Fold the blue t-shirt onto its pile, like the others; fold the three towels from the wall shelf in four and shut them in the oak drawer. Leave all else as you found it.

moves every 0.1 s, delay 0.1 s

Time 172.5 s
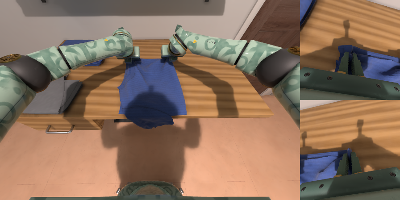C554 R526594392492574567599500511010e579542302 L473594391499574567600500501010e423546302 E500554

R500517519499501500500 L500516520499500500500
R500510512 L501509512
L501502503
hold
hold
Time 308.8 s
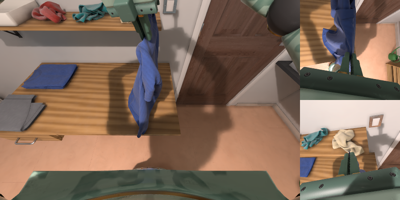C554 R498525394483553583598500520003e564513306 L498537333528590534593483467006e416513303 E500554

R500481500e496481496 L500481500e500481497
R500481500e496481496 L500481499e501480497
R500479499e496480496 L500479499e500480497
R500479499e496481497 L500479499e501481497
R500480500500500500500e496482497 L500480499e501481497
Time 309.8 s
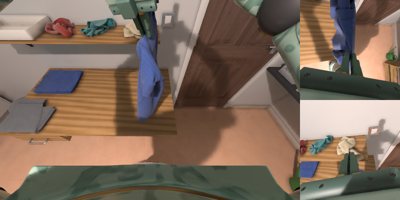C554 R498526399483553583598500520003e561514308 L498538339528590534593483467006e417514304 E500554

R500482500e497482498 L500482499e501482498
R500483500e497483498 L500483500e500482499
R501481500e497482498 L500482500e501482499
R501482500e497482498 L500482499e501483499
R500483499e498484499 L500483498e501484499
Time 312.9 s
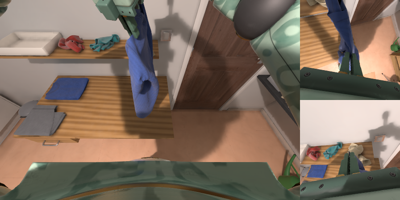C554 R487528403478553582597506522003e551516309 L487540342528590533584493446006e410519304 E500554

R477497499501498504500 L477498498504514506500
R477497499501498504500 L477498497504514505500
R476497499501499503500 L476498497504514505500
R478497499501499503500 L477498498503513505500
R486497499 L486498498502508503500
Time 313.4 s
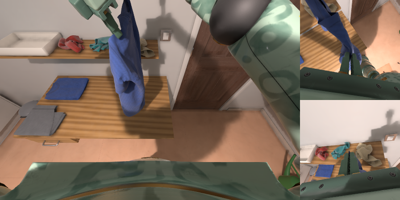C554 R474527402472551581596512526003e539517306 L474539341528590533567506426006e400523300 E500554

hold
R502499500
hold
hold
hold
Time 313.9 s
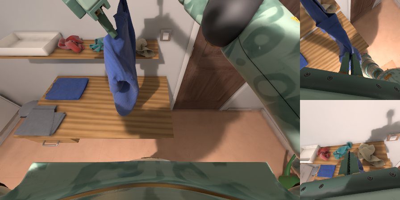C554 R472527402471550582596513526003e535517305 L472539341528590533564508423006e397524299 E500554

hold
B500502500
B500507500
B500513500
R497499499500500500500 B501518500
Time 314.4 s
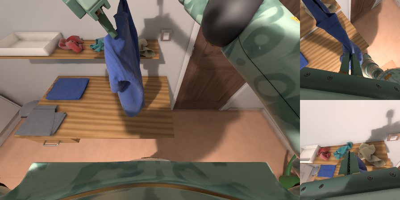C554 R472526402471550582596513526003e535517305 L472539341528590533564509423006e397524299 E500554

B501523499
B501528499
B501533499
B501537500
B501541500
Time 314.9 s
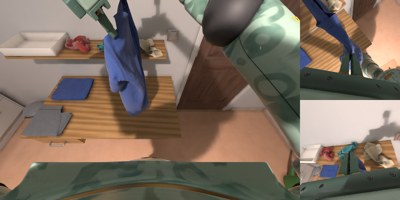C554 R472526402471550581596513526003e537517305 L472539341528590533564508423006e399524299 E500554

L497500499 B502543499
B502547499
B502549499
B502551499
B502552499
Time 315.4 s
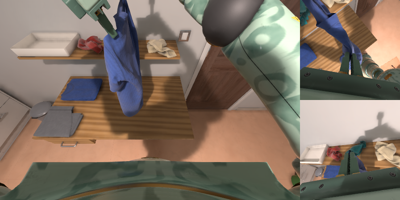C554 R472526402471550581596513526003e538517305 L472539341528590533564508423006e400524298 E500554

B502553499
B502553499
L500499499 B501552499
B501551499
B502550499
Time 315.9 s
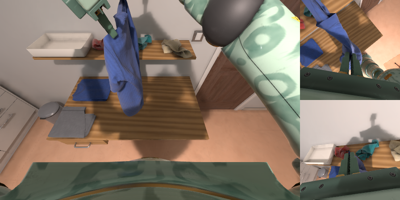C554 R472527402471550581596513526003e538517305 L472539341528590533564508423006e401524298 E500554

B502547499
B502545499
B501541500
B501537500
R502499499 B501533499
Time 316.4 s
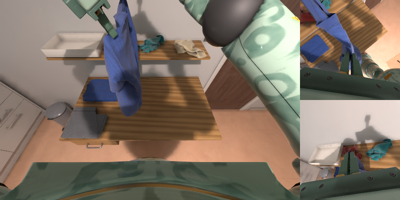C554 R472527402471550581596513526003e538517305 L472539341528590533564508423006e400524298 E500554

B501529499
B501524500
B501519500
B501514500
B500509500
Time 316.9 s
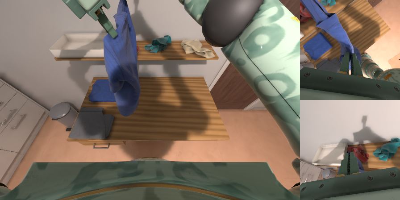C554 R472527402471550581596513526003e536517305 L472539341528590533564508423006e399524298 E500554

hold
hold
hold
hold
hold
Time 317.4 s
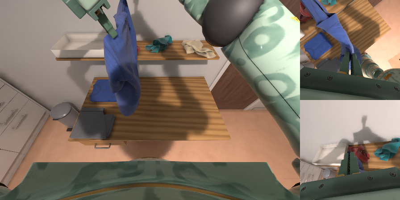C554 R472526402471550581596513526003e535517305 L472539341528590533564508423006e397524299 E500554

hold
hold
hold
hold
hold
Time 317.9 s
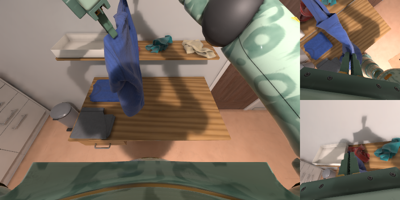C554 R472527402471550581596513526003e535517305 L472539341528590533564508423006e398524299 E500554

hold
hold
hold
hold
hold
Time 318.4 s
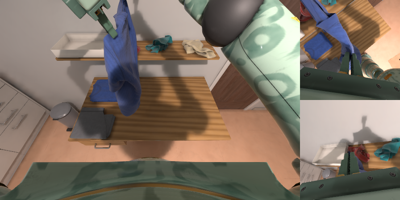C554 R472527402471550581596513526003e535517305 L472539341528590533564508423006e398524299 E500554

hold
hold
hold
hold
hold
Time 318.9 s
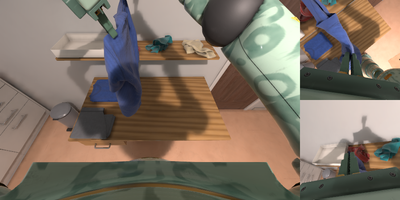C554 R472527402471550581596513526003e535517305 L472539341528590533564508423006e398524299 E500554

hold
hold
hold
hold
hold
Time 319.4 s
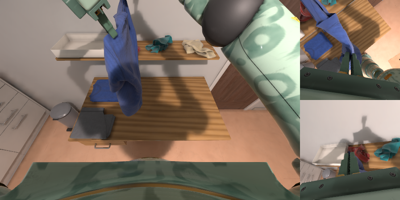C554 R472527402471550581596513526003e535517305 L472539341528590533564508423006e398524299 E500554

hold
hold
hold
hold
hold
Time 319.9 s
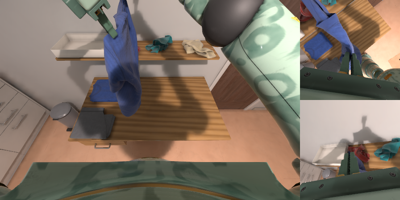C554 R472527402471550581596513526003e535517305 L472539341528590533564508423006e398524299 E500554

hold
hold
hold
hold
hold
hold
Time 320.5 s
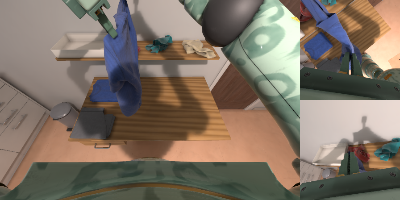C554 R472527402471550581596513526003e535517305 L472539341528590533564508423006e398524299 E500554

hold
R500491496 L500504500498495498500
R501483492 L500508501497490496500
R501480490501499500500 L500509501497488496500
R501481491 L500509501497488496500
R501480491 L500509501496488496500
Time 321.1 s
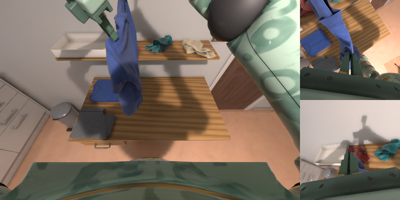C554 R473521400470550582595513527003e537514305 L472542342528590533573503432006e397525298 E500554

R501482492 L500509501496489496500
R500488494 L500505501498493498500
hold
L500500499
hold
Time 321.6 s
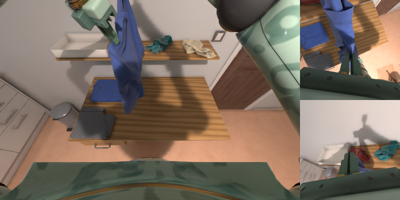C554 R473514397470550582595513527003e538510304 L472545343527590534582496444006e396526298 E500554

R500499500
hold
hold
hold
hold
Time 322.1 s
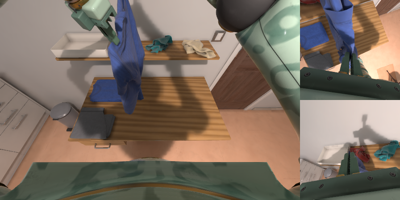C554 R473514397470550581595513527003e538510304 L472545343527590534582496443006e396526298 E500554

hold
hold
hold
hold
hold
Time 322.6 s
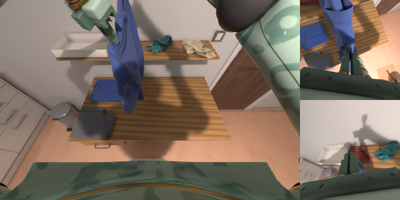C554 R473514397470550582595513527003e538510304 L471545343527590534582496443006e396526298 E500554

hold
hold
hold
hold
hold
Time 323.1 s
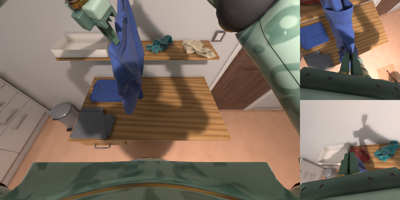C554 R473514397470550582595513527003e538510304 L471545343527590534582496443006e396526298 E500554

hold
hold
hold
hold
hold
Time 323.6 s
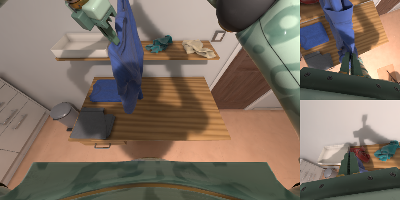C554 R473514397470550582595513527003e538510304 L471545343527590534582496443006e396526298 E500554

hold
hold
hold
hold
hold
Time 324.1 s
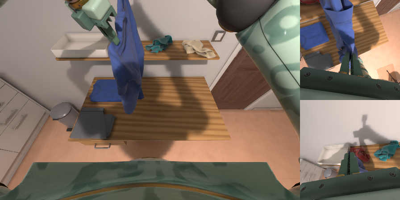C554 R473514397470550582595513527003e538510304 L471545343527590534582496443006e396526298 E500554

hold
hold
hold
R501512501 L501506498499499499500
R502525503 L502513497499498499500
R503531504501501499500 L503516497499497499500
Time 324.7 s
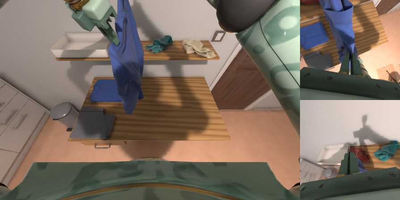C554 R473516397470550582595513527003e539511305 L472546343528590534583495444006e396527298 E500554

R503531504501501498500 L503515497499497499500
R502531503 L503515496499497499500
R502531503500501499500 L502515496499497499500
R502530503500501499500 L502515496499497499500
R503530503501501498500 L504515497499497499500
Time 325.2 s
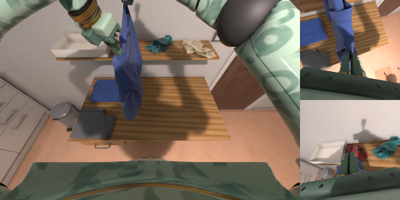C554 R474534399472550582596510526003e544520308 L473555341527590534586493449006e395531298 E500554

R513530502 L513519498499497499500
R523528501500501499500 L524524498499498499500
R529527500 L529526498499498499500
R530528500499501499500 L529526499499498499500
R528528500 L528526499499498499500
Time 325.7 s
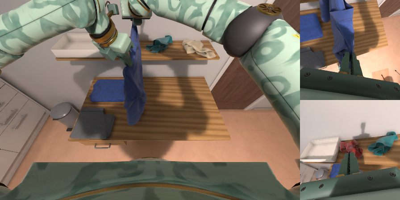C554 R482550400475550583597508525003e554527311 L481567341527590534588491454006e400537302 E500554

R527528500500501498500 L527526498500498499500
R528527500500501498500 L527526498500498499500
R529527500 L528526498499498499500
R528528500499501499500 L528526499499497499500
R527528501 L528526499500497499500
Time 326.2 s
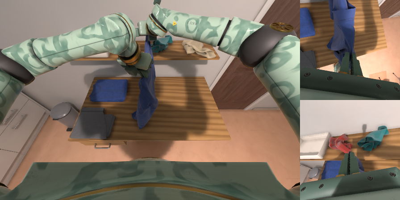C554 R497566400477551583597506524003e569535312 L497582340527590533590489457006e412546307 E500554

R527527501500501498500 L527526499500498498500
R527527500 L527526499499498498500
R527527500500501499500 L527526499499498499500
R528528500500501499500 L528525499500498499500
R528528500500501499500 L528525499500497499500
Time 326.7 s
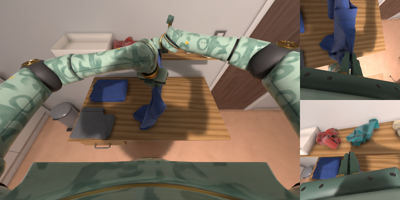C554 R512581400479552583597503522003e580544310 L511596340528590533591486462006e426555309 E500554

R528528500500501498500 L528526498499497499500
R527528500 L528527498499498499500
R527527500e513510494 L527526499500498499500
R525525500499501499500e510501496 L525524499500498499500
R522523500e503484502 L523522499500498499500
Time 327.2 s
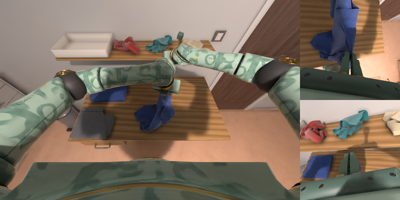C554 R527597400481553583598501521003e588551306 L527611340527590533593484466006e441563308 E500554

R516517501500500499500e499477504 L517515499
R508506501 L507506499500499499500
hold
hold
hold
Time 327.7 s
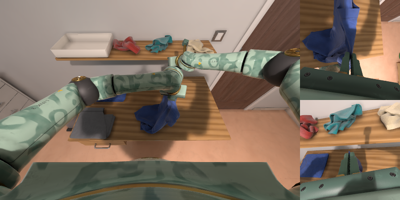C554 R534604401482554582598500521003e589545306 L534618340528590534593483468006e448567306 E500554

hold
hold
hold
hold
hold
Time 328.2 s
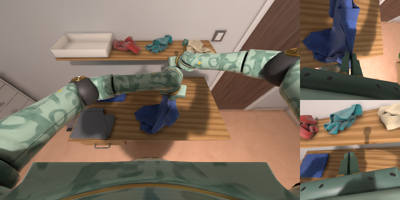C554 R534604401482554582598500521003e589545306 L534618340528590534593483468006e448567306 E500554

hold
hold
hold
hold
hold
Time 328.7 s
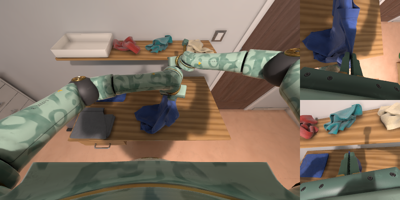C554 R534604401482554582598500521003e589545306 L534618340528590534593483468006e448567306 E500554

L500500499
hold
hold
hold
hold
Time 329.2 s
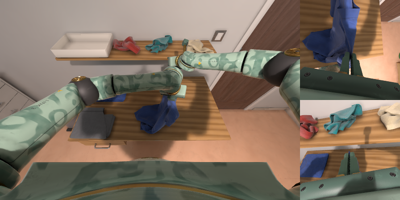C554 R534604401482554582598500521003e589545306 L534618340528590534593483468006e448567306 E500554

hold
hold
hold
hold
hold
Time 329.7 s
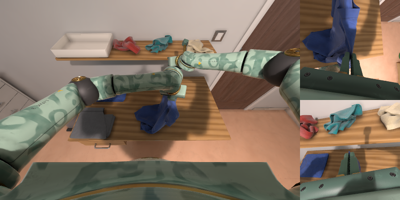C554 R534604401482554582598500521003e589545306 L534618340528590534593483468006e448567306 E500554

hold
hold
hold
hold
hold
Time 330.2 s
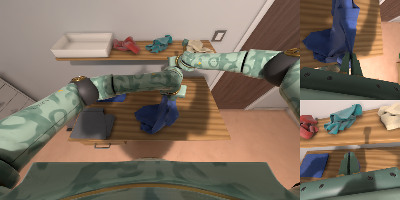C554 R534604401482554582598500521003e589545306 L534618340528590534593483468006e448567306 E500554

hold
hold
hold
hold
hold
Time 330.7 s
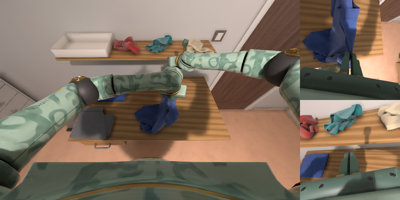C554 R534604401482554582598500521003e589545306 L534618340528590534593483468006e448567306 E500554

hold
hold
hold
hold
hold
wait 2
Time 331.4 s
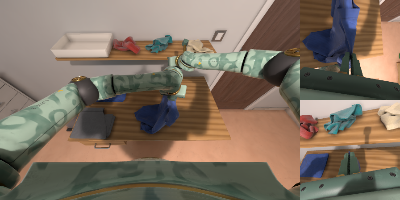C554 R534604401482554582598500521003e589545306 L534618340528590534593483468006e448567306 E500554

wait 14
L500499499
hold
R500499499
hold
Re500499501 Le500504501
hold
R500499500e501502501 Le500505502
